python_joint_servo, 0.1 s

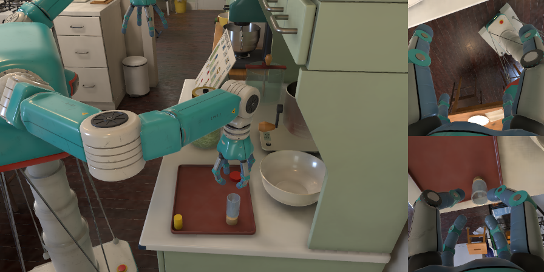R joints 60 85 -58 92 95 -88 108, 449 -488 1004, -1 0 -100, 5 -100 0, 43, tips 0 -28 123, 28 0 123, 0 28 123, -29 0 123. L joints 119 45 -79 87 -58 98 -21, 420 91 1231, 0 0 -100, 0 -100 0, 126, tips 0 73 123, 73 0 123, 0 -73 123, -73 0 123. Torso joints 475. Base. Camera 116 -1025 1530, 36 76 -54, 91 -42 0
right.servo_j([1.048, 1.482, -1.007, 1.605, 1.658, -1.536, 1.889])
right.gripper.move(0.043)
right.move_thumb(0.000, -0.028, 0.123)
right.move_index(0.028, 0.000, 0.123)
right.move_middle(0.000, 0.028, 0.123)
right.move_ring(-0.029, 0.000, 0.123)
left.servo_j([2.077, 0.787, -1.385, 1.516, -1.006, 1.706, -0.367])
left.gripper.move(0.126)
left.move_thumb(0.000, 0.073, 0.123)
left.move_index(0.073, 0.000, 0.123)
left.move_middle(0.000, -0.073, 0.123)
left.move_ring(-0.073, 0.000, 0.123)
torso.move(0.475)
base.move(0.000, 0.000, 0.000)

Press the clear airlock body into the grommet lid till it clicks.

right.servo_j([1.009, 1.495, -1.015, 1.594, 1.644, -1.496, 1.849])
right.move_thumb(0.000, -0.029, 0.123)
